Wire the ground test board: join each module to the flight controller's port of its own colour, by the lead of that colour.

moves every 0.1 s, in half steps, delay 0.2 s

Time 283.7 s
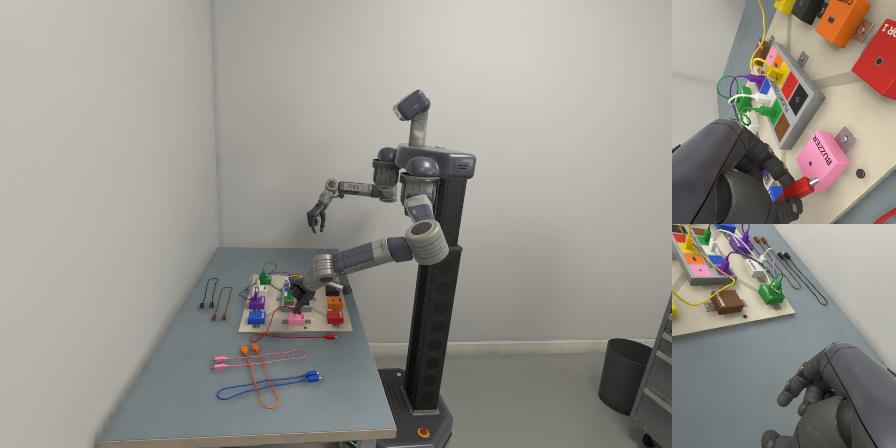C516 R483633678509599490426500433013t515527624i515567625m506544574r490540566l479539560e572588713 L472653519451587495509500400000t515464624i517441626m507456564r490459557l478459552e562574470

L473518521498500520500
L490508508r499498499
hold
L502500500
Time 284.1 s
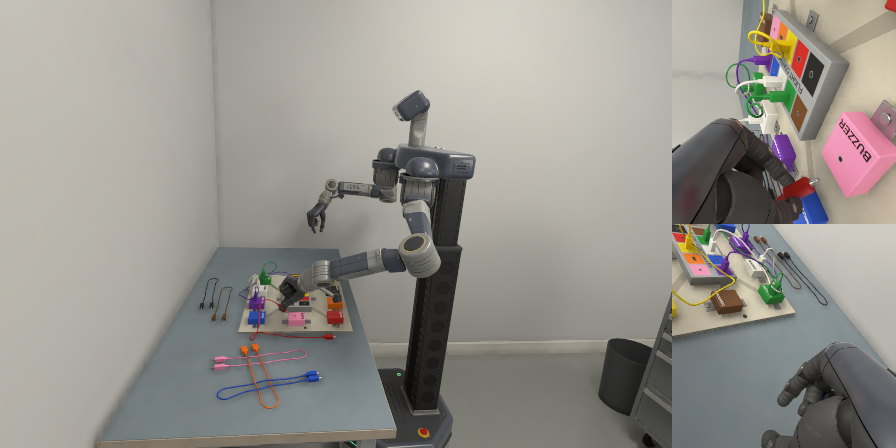C516 R483633678509599490426500433013t515527624i515567625m506544574r490540566l479539560e572589713 L462656526434575493511499401001t515464624i517441626m507455562r490458556l478458551e560585473

hold
L502510500
L502526500500500498500
L506528501501500494500
L510510502502500492500t503485495i501515495
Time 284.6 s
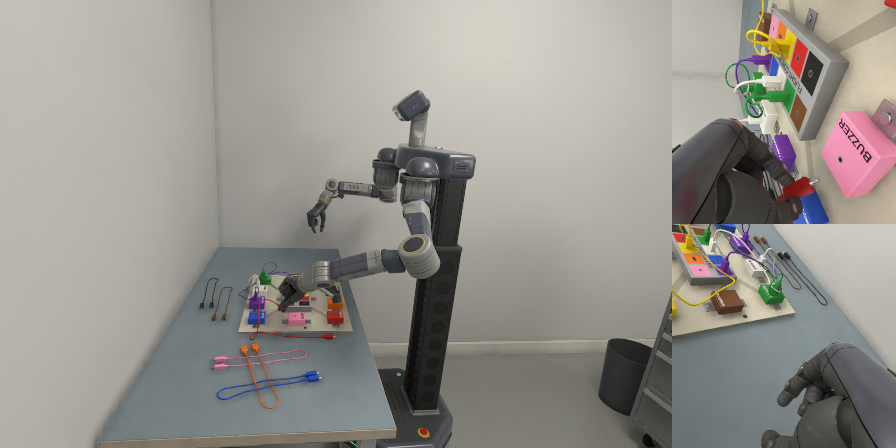C516 R483633678509599490426500433013t515527624i515567625m506544574r490540566l479539560e572588713 L461657526434575493510499401001t515464624i517441626m507455562r490457556l478458551e560586474

L512496501501500486500
L512490501502500480500
L512490503503500476500e463456492
L514490501503500476500e462454494
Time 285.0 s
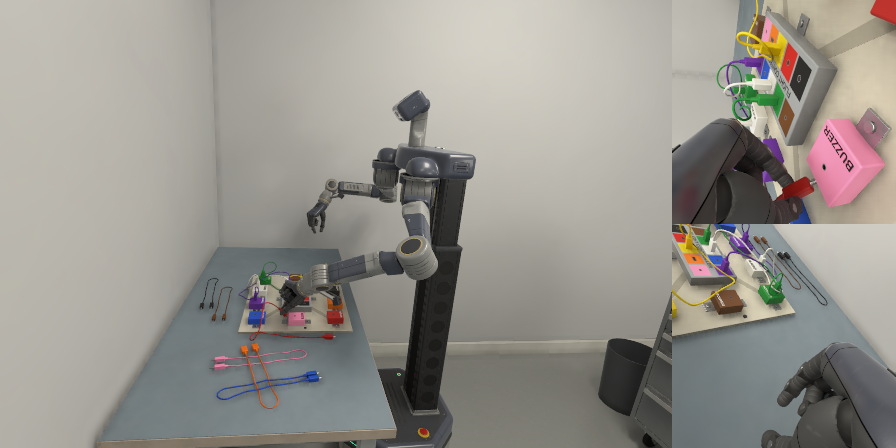C516 R483633678509599490426500433013t515527624i515567625m506544574r490540566l479539560e572589713 L463660526440579493510500401001t515464624i516441626m507455562r490457556l478458551e558586474

L514490501503500476500e468464497
L514494501503500478500
L510496500501500486500
L504498499499500494500
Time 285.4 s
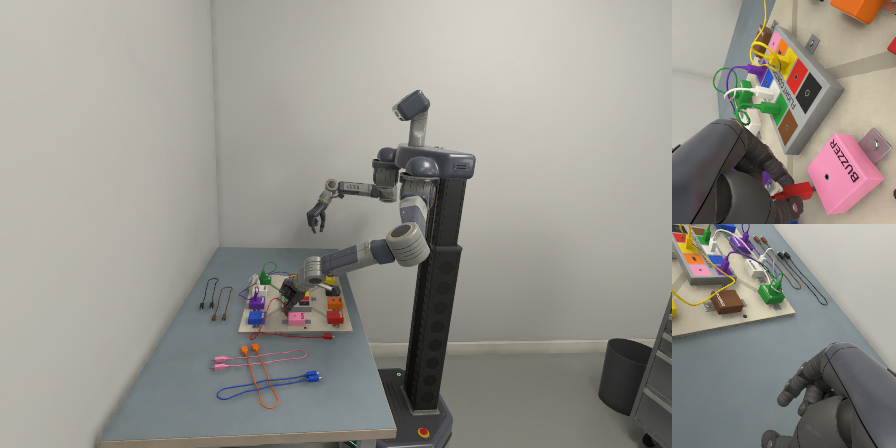C516 R483633678509599490426500433013t515527624i515567625m506544574r490540566l479539560e573588713 L466658527455589495510500401001t516464625i516441626m507455562r490457556l478458551e550577473

hold
hold
hold
hold
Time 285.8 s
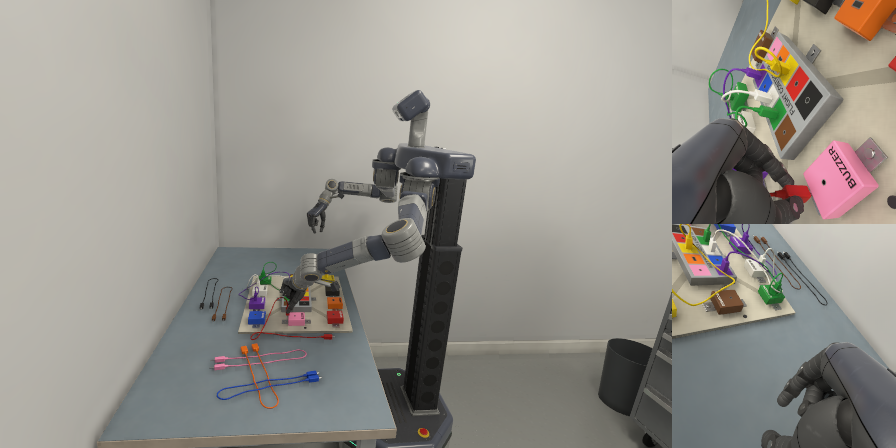C516 R483633678509599490426500433013t515527624i515567625m506544574r490540566l479539560e573588713 L467658527461592495511500401001t516464625i516441626m507455562r490457556l478458551e548575473

L506482501502504500500t501482494i503517494
L516464502502512502500t501481493i503519493
L540460503503530505500e533492489
L565466504505548507500e541502491
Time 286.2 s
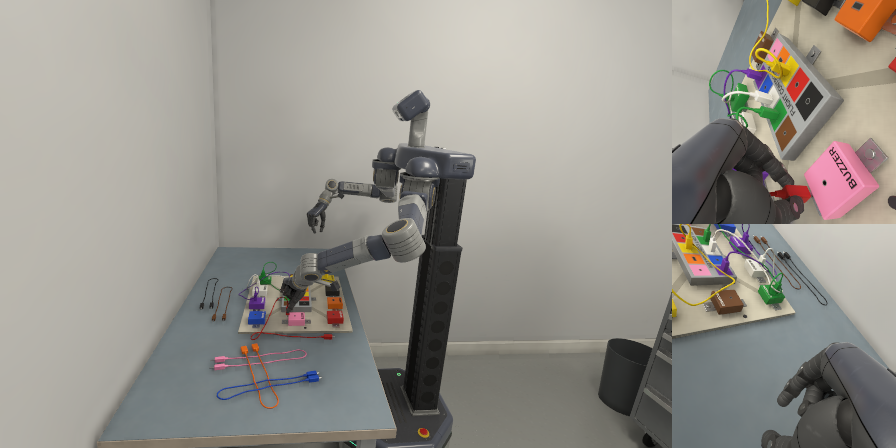C516 R483633678509599490426500433013t515527624i515567625m506544574r490540566l479539560e573588713 L467657527461592497509500400001t517464625i516441626m507455562r490457556l478458551e549574472

L577478505507558508500e540512495
L581486506507562508500e533514497
L581492506509562506500e521510498
L578498507509562504500e508506500
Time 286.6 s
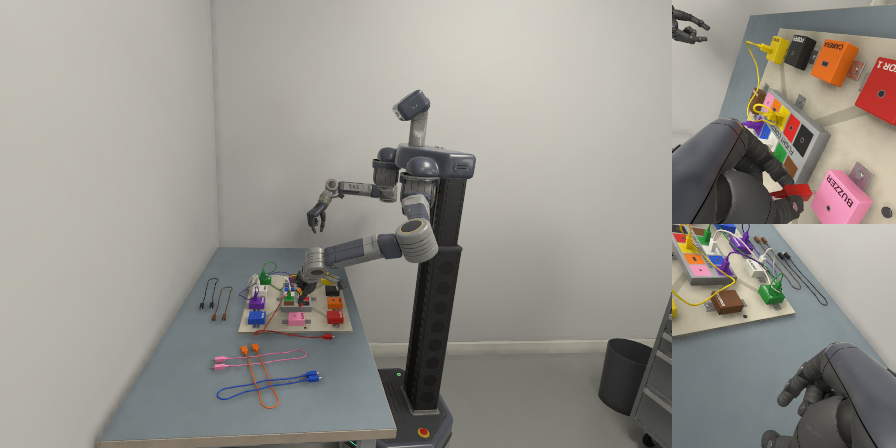C516 R484633678509599490426500433013t515527624i515567625m506544574r490540566l479539560e573588713 L480650528458590512477503403000t516463625i516441626m507455562r490457556l478458551e557574470

L576504507509562504500e500506502
L572510506510558502500e493506503
L556516504508546502500e489508504
L538518504504530501500e485508505
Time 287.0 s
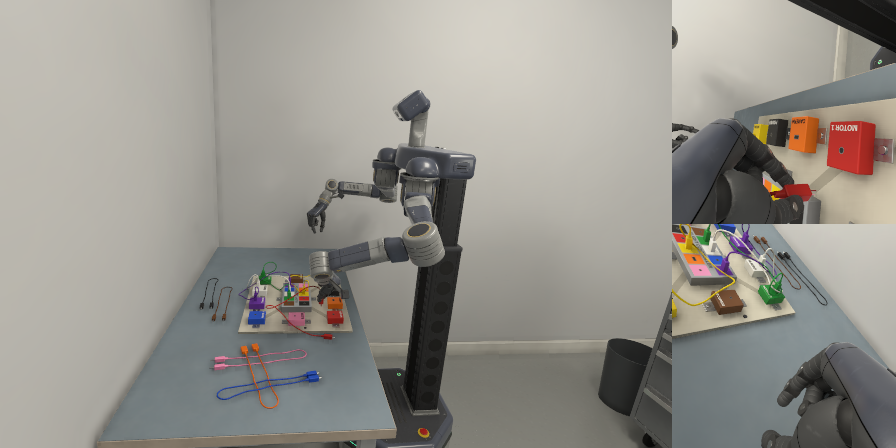C516 R483633678509599490426500433013t515527624i515567625m506544574r490540566l479539560e572588713 L497649531465586537435506424000t516463625i516441626m507455562r490457556l478458551e561576470

L520510502502516498500
hold
L502500500
hold
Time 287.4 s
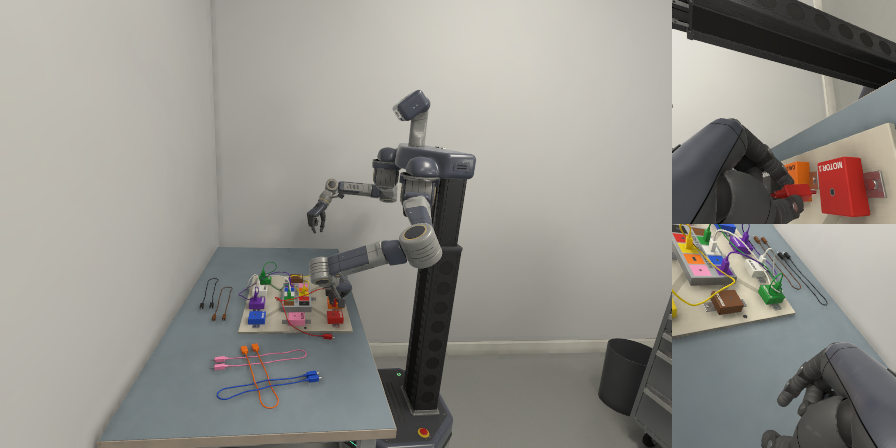C516 R483633678509599490426500433013t515527624i515567625m506544574r490540566l479539560e572588713 L506652532475584548418509443000t516463625i516441626m507455562r490457556l478458551e559577471

hold
Lt500481492i504520492
hold
hold
hold
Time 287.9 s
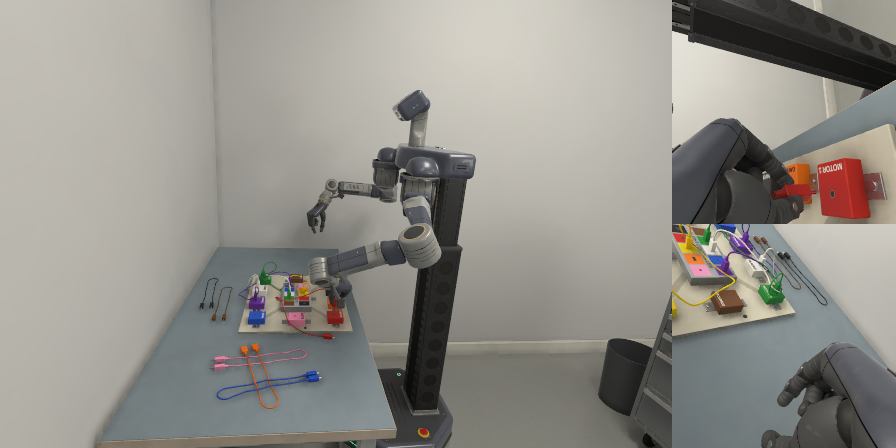C516 R483633678509599490426500433013t515527624i515567625m506544574r490540566l479539560e572588713 L506652532476584548418509443000t516463624i516441626m507455562r490457556l478458551e558577471

hold
Lt505482493
hold
Lt507482493
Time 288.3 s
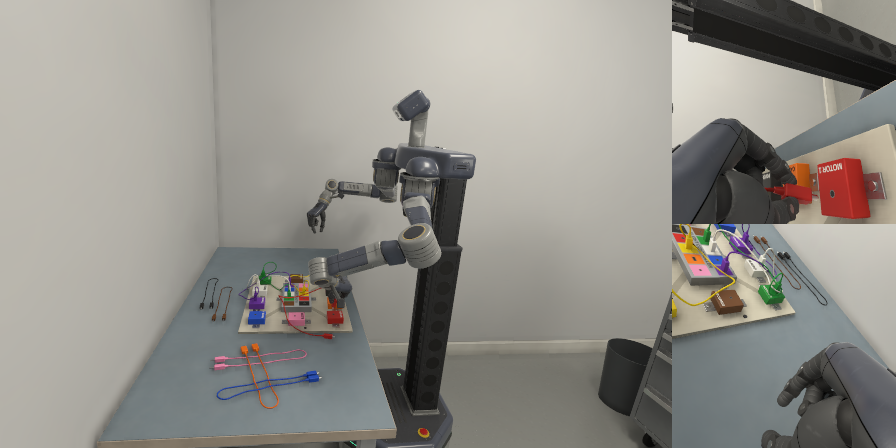C516 R483633678509599490426500433013t515527624i515567625m506544574r490540566l479539560e572588713 L506652532476584548418509443000t512462624i519441626m507455562r490457556l478458551e558577471

hold
hold
hold
Lt506482493
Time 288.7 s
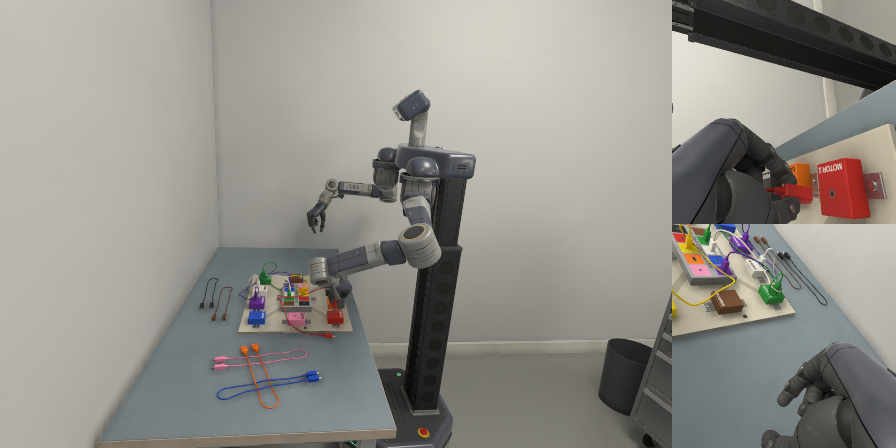C516 R483633678509599490426500433013t515527624i515567625m506544574r490540566l479539560e572588713 L506652532476584548418509443000t513463624i519441626m507455562r490457556l478458551e558577471

hold
hold
hold
hold
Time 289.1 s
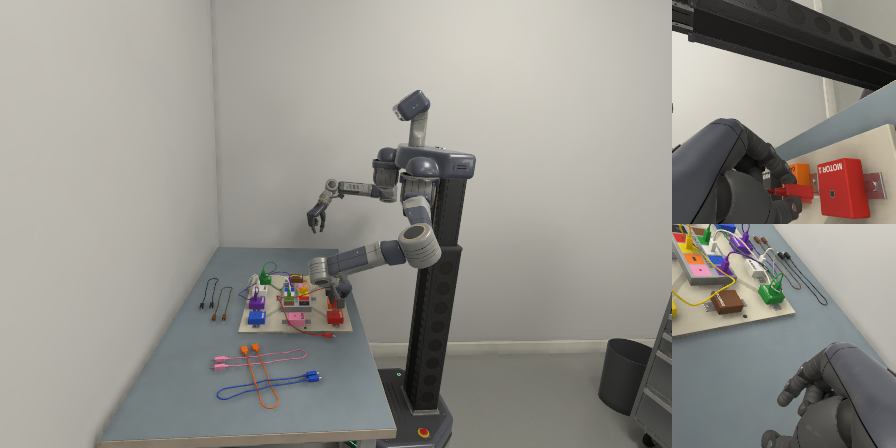C516 R483633678509599490426500433013t515527624i515567625m506544574r490540566l479539560e572588713 L506652532476584548418509443000t516463624i519441626m507455562r490457556l478458551e558577471

hold
hold
hold
hold
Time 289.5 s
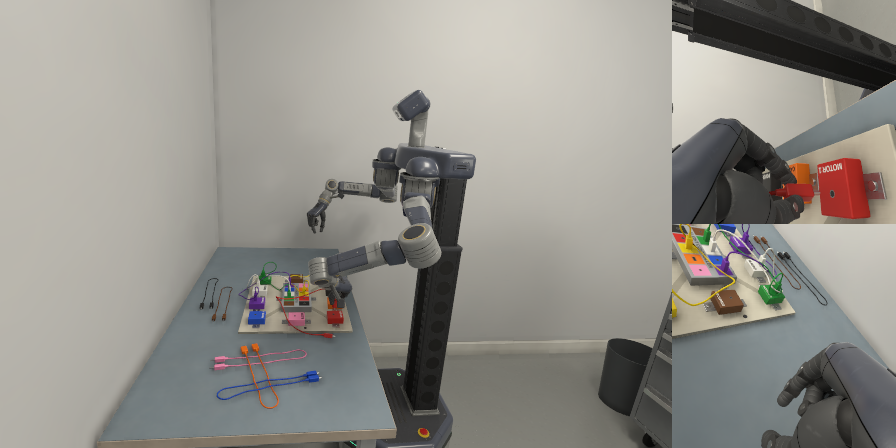C516 R483633678509599490426500433013t515527624i515567625m506544574r490540566l479539560e572588713 L506652532476584548418509443000t517463624i519441626m507455562r490457556l478458551e558577471

hold
hold
hold
hold
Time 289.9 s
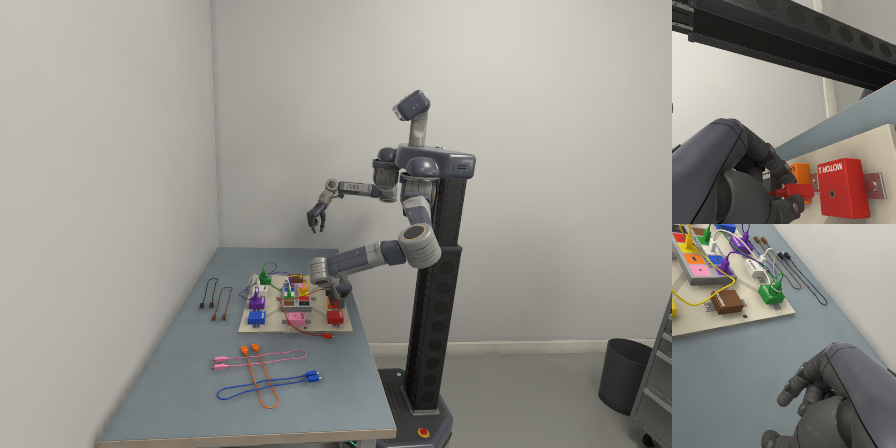C516 R483633678509599490426500433013t515527624i515567625m506544574r490540566l479539560e572588713 L506652532476584548418509443000t517463624i519441626m507455562r490457556l478458551e558577471

L503516497498500502500
L501530494497500503500
L500522498t504481493
L502510502
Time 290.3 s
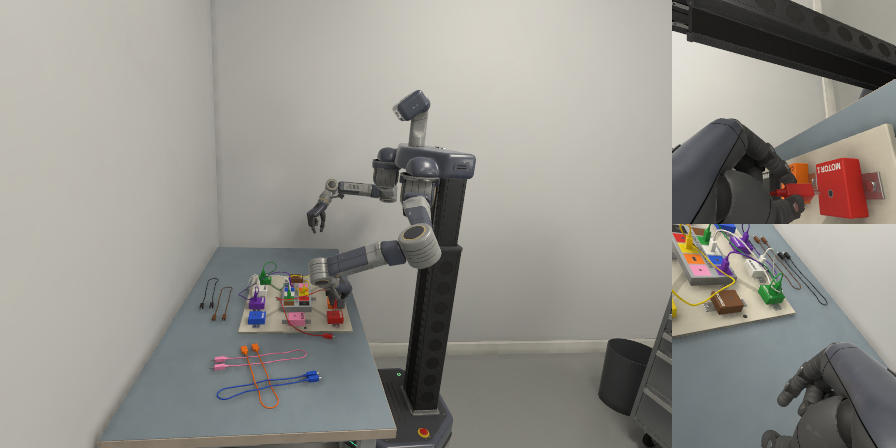C516 R483633678509599490426500433013t515527624i515567625m506544574r490540566l479539560e572588713 L506653532476585547418508443000t518463624i519441626m507455562r490457556l478458551e558578471

L501506504
L501506504
L500510500
L500514498
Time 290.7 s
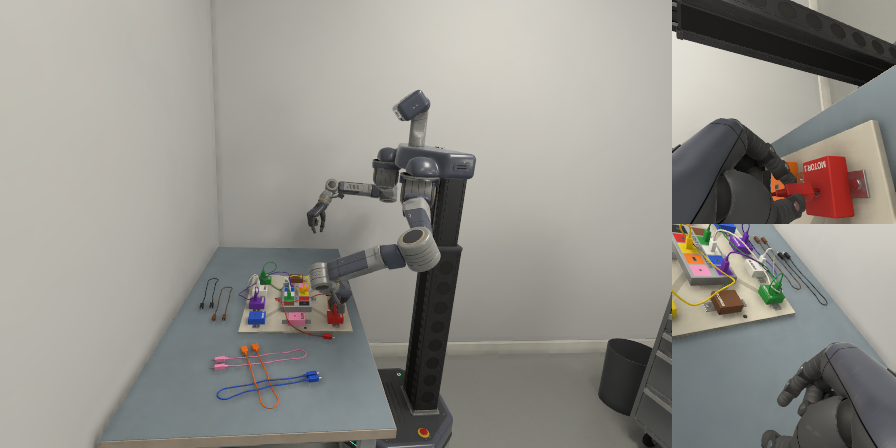C516 R483633678509599490426500433013t515527624i515567625m506544574r490540566l479539560e572588713 L506657532475585547418507443000t519464624i519441626m507455562r490457556l478458551e558580472

L500510498
hold
hold
L502500500
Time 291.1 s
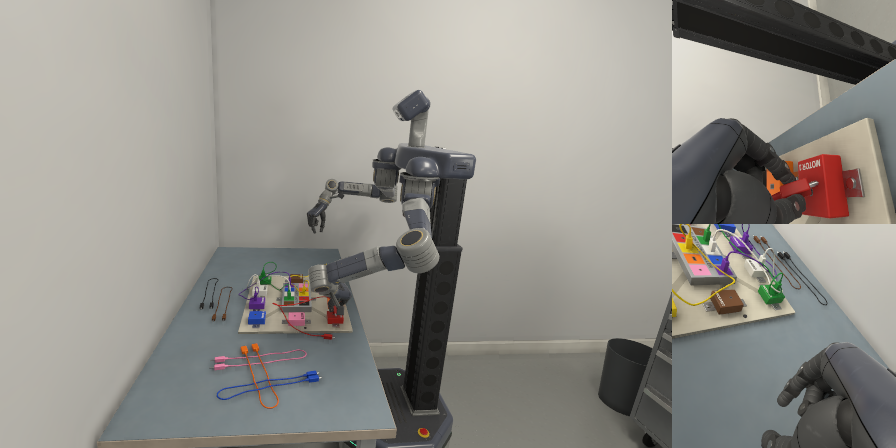C516 R483633678509599490426500433013t515527624i515567625m506544574r490540566l479539560e572588713 L506659532475585547418507443000t519464624i519441626m507455562r490457556l478458551e558581472

hold
Lt500481493
hold
hold
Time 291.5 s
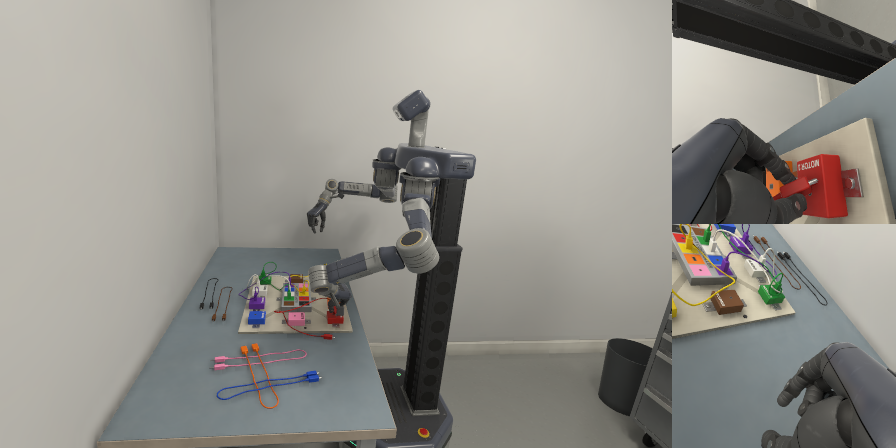C516 R483633678509599490426500433013t515527624i515567625m506544574r490540566l479539560e572588713 L506659532475585547418507443000t520464624i519441626m507455562r490457556l478458551e558581472

hold
hold
hold
L502484500
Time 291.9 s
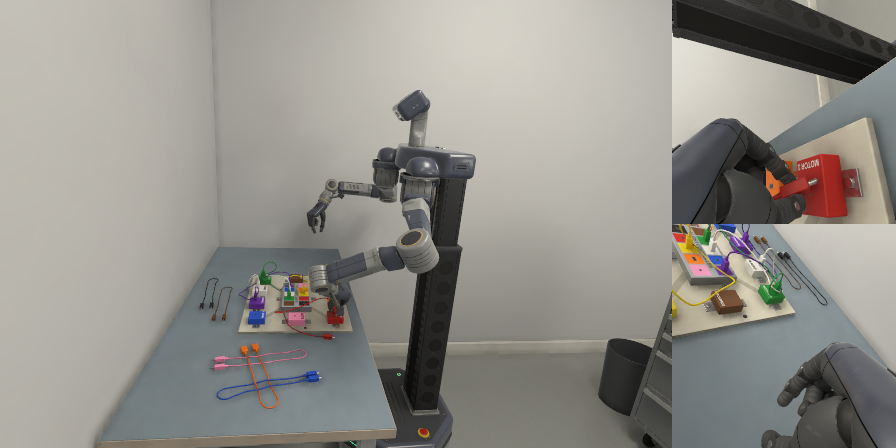C516 R483633678509599490426500433013t515527624i515567625m506544574r490540566l479539560e572588713 L506659532475585547418507443000t519464624i519441626m507455562r490457556l478458551e558581472

L502472500e504480493
L502478498
hold
hold
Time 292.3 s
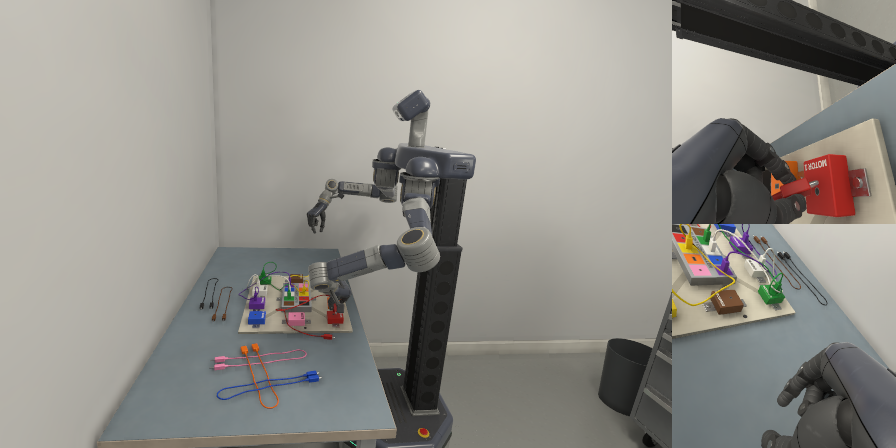C516 R483633678509599490426500433013t515527624i515567625m506544574r490540566l479539560e572588713 L506656532475585547418507443000t519464624i519441626m507455562r490457556l478458551e558579472

L502500500
hold
hold
hold
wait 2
